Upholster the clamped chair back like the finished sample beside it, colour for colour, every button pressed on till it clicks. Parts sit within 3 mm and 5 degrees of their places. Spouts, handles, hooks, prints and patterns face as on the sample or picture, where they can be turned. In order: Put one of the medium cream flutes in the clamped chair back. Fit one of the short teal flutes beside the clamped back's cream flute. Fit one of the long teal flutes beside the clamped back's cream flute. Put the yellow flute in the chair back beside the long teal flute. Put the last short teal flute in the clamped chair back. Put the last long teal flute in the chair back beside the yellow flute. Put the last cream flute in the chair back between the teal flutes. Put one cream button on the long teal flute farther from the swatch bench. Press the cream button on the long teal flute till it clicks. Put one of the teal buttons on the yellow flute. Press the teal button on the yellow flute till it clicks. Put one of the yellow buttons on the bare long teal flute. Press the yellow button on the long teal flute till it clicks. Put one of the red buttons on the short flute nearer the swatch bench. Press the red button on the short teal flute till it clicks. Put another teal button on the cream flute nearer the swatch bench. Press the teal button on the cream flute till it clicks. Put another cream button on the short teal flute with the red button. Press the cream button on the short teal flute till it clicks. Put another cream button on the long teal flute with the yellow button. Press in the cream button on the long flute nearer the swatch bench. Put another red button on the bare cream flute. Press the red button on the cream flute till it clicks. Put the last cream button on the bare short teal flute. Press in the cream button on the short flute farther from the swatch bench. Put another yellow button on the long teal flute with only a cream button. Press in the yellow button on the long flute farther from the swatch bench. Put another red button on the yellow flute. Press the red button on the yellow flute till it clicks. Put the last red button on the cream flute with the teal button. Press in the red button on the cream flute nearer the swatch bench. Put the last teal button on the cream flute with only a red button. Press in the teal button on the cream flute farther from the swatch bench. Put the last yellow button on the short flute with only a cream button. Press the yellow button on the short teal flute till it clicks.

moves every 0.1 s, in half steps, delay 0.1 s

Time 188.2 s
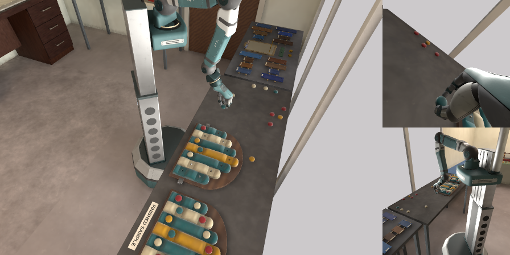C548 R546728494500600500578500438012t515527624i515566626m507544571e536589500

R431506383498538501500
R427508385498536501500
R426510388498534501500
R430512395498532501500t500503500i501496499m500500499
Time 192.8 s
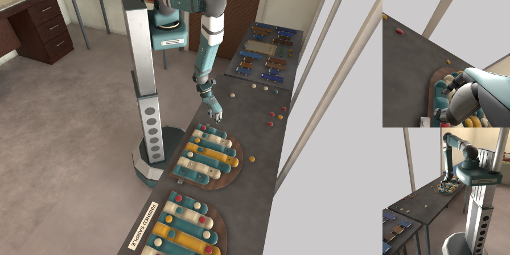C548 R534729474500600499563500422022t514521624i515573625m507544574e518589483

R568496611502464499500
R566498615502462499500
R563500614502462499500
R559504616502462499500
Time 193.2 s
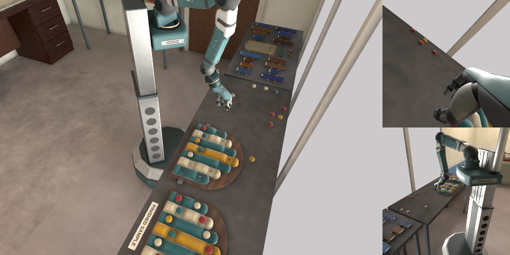C548 R547728497500600500582500442022t514521624i515573625m507544574e534589498

R557506620502462499500
R555506620502462499500
R552508620502462499500
R549514617500462500500
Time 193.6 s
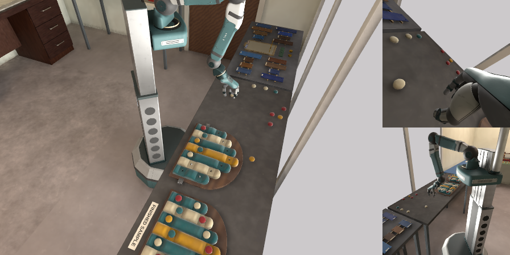C548 R559729521500600500595500468022t514521624i515573625m507544574e546590519

R541530603500468500500
R533544585502476499500
R521546553502486499500
R508538523
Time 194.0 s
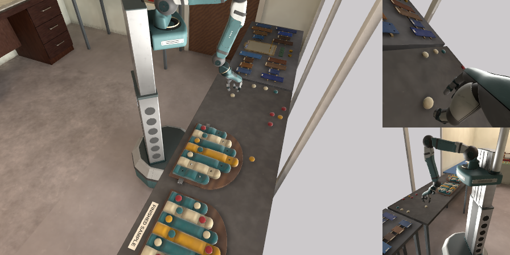C548 R567736541500600500599500489022t515521624i515573625m507544574e552595537

R501522506
R501508502
hold
hold
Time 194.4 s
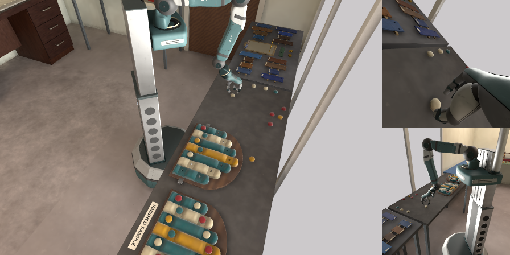C548 R567741542500600500599500490022t514521624i515573625m507544574e554601540

R501516502
R499532503500498500500t501505500i500496500
R501532502
R500522500i500496500
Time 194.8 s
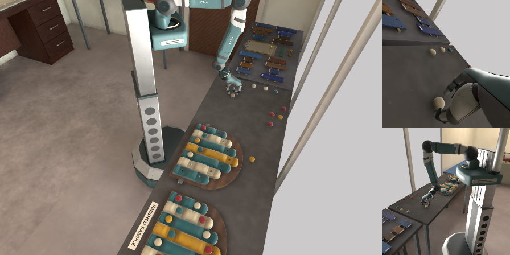C548 R567745543500600500600500490019t515523624i515571625m507544574e554605540

R499512498t500504500i500496500
Ri500496500
Rt500503500
Rt500503500i500495500
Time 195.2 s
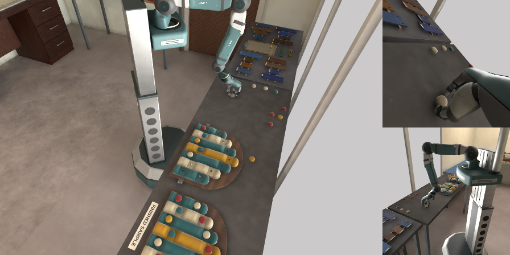C548 R567747542500600500600500490014t515527624i515568625m507544574e554607540

Rt500501500i500498500
Rm500500498
R497502499t500503499i500496499
R498492501m500500497
R500476500
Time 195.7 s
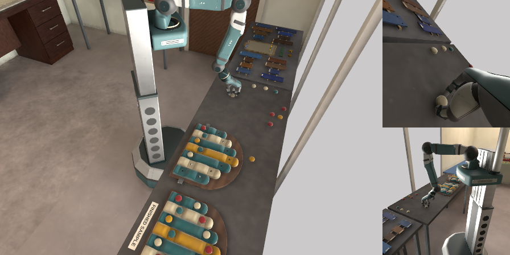C548 R567747543500600500600500490013t515528624i515567625m507544572e554607540

R501454497
R498440492500502500500
R489438460500512500500
R481444426501522502500
